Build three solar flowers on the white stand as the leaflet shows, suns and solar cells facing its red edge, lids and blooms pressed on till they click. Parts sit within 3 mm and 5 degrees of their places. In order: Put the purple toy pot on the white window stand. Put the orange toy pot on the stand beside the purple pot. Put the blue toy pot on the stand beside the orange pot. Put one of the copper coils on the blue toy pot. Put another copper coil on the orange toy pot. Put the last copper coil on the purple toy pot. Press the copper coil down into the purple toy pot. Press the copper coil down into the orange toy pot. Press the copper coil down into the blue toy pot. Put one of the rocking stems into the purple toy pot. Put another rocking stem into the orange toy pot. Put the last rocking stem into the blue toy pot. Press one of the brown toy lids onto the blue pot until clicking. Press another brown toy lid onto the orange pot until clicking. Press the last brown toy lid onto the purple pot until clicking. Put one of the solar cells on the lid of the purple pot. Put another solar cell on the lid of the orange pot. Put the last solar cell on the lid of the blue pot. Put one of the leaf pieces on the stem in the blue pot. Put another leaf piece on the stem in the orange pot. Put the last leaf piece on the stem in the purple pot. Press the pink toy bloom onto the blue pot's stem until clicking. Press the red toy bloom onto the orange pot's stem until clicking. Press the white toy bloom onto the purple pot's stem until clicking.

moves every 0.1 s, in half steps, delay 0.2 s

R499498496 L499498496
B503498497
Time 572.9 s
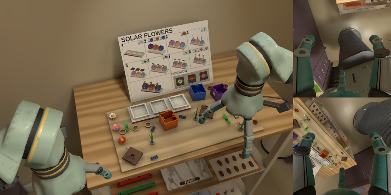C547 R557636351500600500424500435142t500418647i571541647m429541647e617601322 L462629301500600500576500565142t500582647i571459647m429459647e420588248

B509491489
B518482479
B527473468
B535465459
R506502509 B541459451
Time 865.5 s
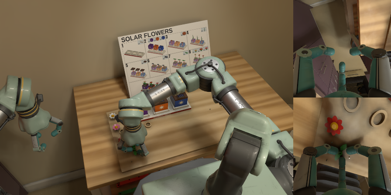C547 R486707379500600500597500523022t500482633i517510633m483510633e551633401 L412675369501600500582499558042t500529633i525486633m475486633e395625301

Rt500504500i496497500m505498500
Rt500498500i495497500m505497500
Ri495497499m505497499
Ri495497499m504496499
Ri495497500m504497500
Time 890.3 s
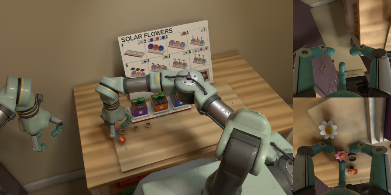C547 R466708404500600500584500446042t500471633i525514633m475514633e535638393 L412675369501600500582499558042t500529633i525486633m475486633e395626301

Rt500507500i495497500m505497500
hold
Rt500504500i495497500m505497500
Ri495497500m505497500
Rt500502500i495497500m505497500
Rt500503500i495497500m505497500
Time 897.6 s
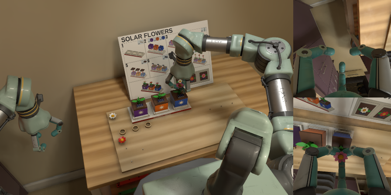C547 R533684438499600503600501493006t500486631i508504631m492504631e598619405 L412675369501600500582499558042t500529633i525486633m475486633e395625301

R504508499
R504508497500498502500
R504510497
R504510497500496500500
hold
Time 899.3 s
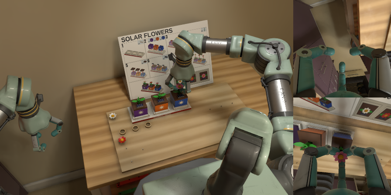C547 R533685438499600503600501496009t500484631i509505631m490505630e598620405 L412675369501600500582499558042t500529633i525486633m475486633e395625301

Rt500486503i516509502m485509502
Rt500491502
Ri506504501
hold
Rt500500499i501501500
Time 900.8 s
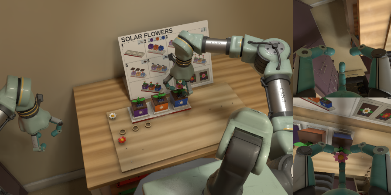C547 R533685438499600503600501496044t500470632i526515633m474515632e597620406 L412675369501600500582499558042t500529633i525486633m475486633e395625301

hold
hold
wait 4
R504488497 L517502503
R504476497 L536508510
R513458496 L568520521
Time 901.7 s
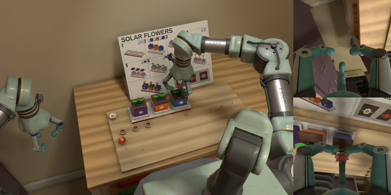C547 R532685438499600503600501496044t500470632i526515633m474515632e597620406 L412675369501600500582499558042t500529633i525486633m475486633e395625301

R529448493 L594528529
R557448486498502500500 L615536535
R582456480 L624538538
R601470475 L628540539
R613482473498500498500 L628540539
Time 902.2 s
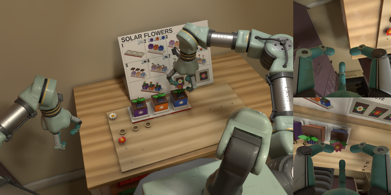C547 R538676436499600503600501496044t500470632i526515633m474515632e601615404 L429681375500600500582500558042t500529633i525486633m475486633e397627310

R617492472 L628542539
R617498472 L626540538
R613502471498500498500 L622540536
R605502472496500499500 L613536534
R583502478 L592530527
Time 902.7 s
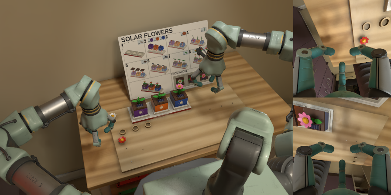C547 R564674430499600502600501496044t500470632i526515633m474515632e627614394 L459691384500600500582500558042t500529633i525486633m475486633e408632336

R558500484498500498500 L564520520
R531500489 L534510510
hold
hold
hold
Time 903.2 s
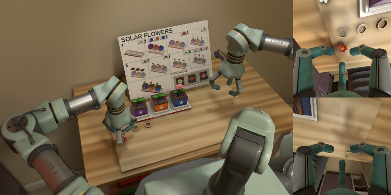C547 R577675427499600500600501496044t500470632i526515633m474515632e637616389 L473696388500600500582500558042t500529633i525486633m475486633e416635346

L499498496
R500496498
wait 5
R495496497 L497498496
hold
hold
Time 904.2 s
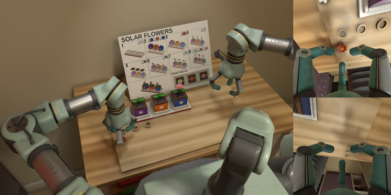C547 R577675427500600500600500496044t500470632i526515633m474515632e637616389 L473696388500600500582500558042t500529633i525486633m475486633e416635346

hold
hold
L500514498
L500532498
L500554498
L500560498
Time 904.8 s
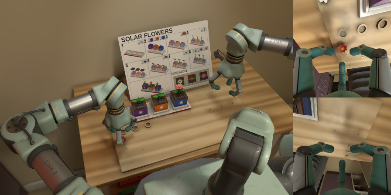C547 R576674427500600500600500496044t500470632i526515633m474515632e637615389 L473696388500600500582500558042t500529633i525486633m475486633e416635346

L499550496
L499532496
L499514496
hold
hold
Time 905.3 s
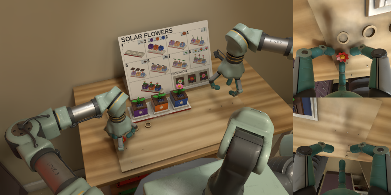C547 R576675427500600500600500496044t500470632i526515633m474515632e637615389 L473708388500600500582500558042t500529633i525486633m475486633e416643347

Lt500495500i496502500m504502500
Lt500494500i495503500m505503500
hold
L500498498t500497500i495503500m505503500
Lt500498500i495503500m505503500
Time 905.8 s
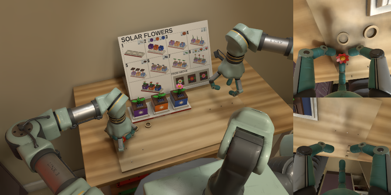C547 R576675427500600500600500496044t500470632i526515633m474515632e637615389 L473708388500600500582500558032t500524632i521488633m479488633e416643347

Lt500497500i495503500m505503500
Lt500497500i495503500m505503500
Lt500496500i495503500m505503500
Lt500496500i495503500m505503500
Lt500496500i495503500m505503500
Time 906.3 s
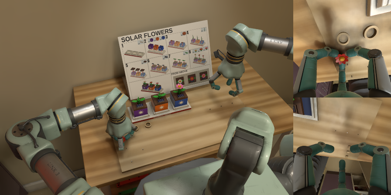C547 R576675427500600500600500496044t500470632i526515633m474515632e637615389 L473708388500600500582500558019t500520633i514492633m486492633e416643347

Lt500496500i495503500m505503500
Lt500495500i495503500m505503500
Lt500500499i499501499m501501499
Lt500499498i496502496m504502496
Lt500497497i494503494m506504494
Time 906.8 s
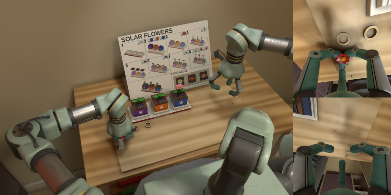C547 R576675427500600500600500496044t500470632i526515633m474515632e637615389 L473708388500600500582500558009t500515633i510495634m490495634e416643347

Lt500495497i492504494m507504494
hold
Li494503496m506503496
Lm505503497
hold
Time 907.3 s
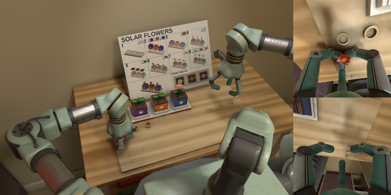C547 R576675427500600500600500496044t500470632i526515633m474515632e637615389 L473708388500600500582500558006t500515632i508496632m492495631e416643347

hold
L500486500500502502500t500493496i491505494m509506494
L505472505t500491494i489507491m511507491
L517450517500504500500
L532436533500506500500m510507492
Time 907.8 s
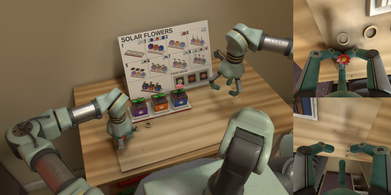C547 R576675427500600500600500496044t500470632i526515633m474515632e637615389 L473707388500600500582500557006t500515632i508496632m492495631e416643347

L547426551500510500500
L558424565500514500500
L567426574500514500500
L570430577500516500500
L572434579502516500500
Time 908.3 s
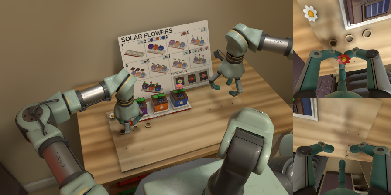C547 R576674427500600500600500496044t500470632i526515633m474515632e637615389 L481694398500600500586500552005t500514631i507496631m493496631e424634354

L572438579502516500500
L575442581502516498500
L573448583502516498500
L573458581502516500500
L568468576502514500500
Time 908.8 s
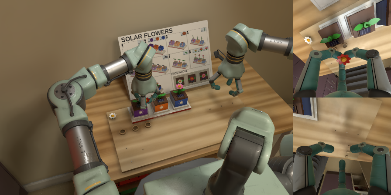C547 R576675427500600500600500496044t500470632i526515633m474515632e637615389 L499679418500600500592500540005t500514631i507496631m493496631e450622368

L554482558502512500500
L535494541502508500500
L517500519
hold
Lt500491494i490507492m509508493
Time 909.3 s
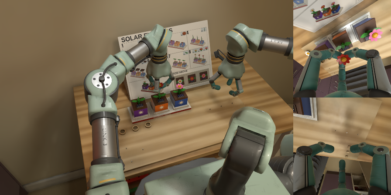C547 R577675427500600500600500496044t500470632i526515633m474515632e636615389 L510676430500600500595500532005t500514631i508496631m493496631e468620372

hold
hold
hold
hold
hold
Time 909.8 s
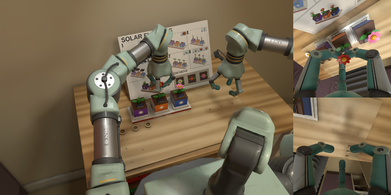C547 R576675427500600500600500496044t500470632i526515633m474515632e636615389 L511676431500600500595500532005t500514631i508496631m492496631e470620373

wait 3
L499502496500494500500
L497506494500486500500
L497514492502476498500
L495518493502470498500
L495522493504468497500e487532506
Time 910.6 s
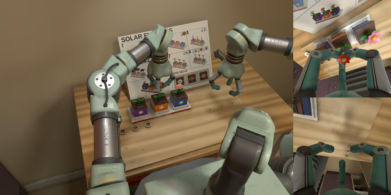C547 R576675427500600500600500496044t500470632i526515633m474515632e636615389 L511677431500600500593500537005t500514631i508496631m492496631e469621373

L495518493502470498500e491530506
L497514492502478498500e492522503
L497508494
L497508496
L497506496500498500500i491507493m509508492
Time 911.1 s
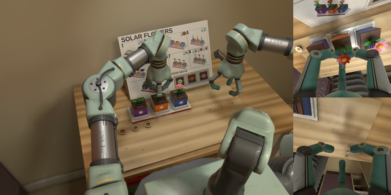C547 R576675427500600500600500496044t500470632i526515633m474515632e636615389 L510681430502600502583497555005t500514631i508496631m492496631e465626373

L499506496
L499504496
L499504496
hold
hold
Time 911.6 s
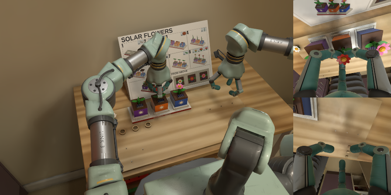C547 R576675427500600500600500496044t500470632i526515633m474515632e636615389 L510683430502600502583497556005t500514631i508496631m492496631e465626373

hold
L497500496
L497502496
L499506496
L499508496
L499508496
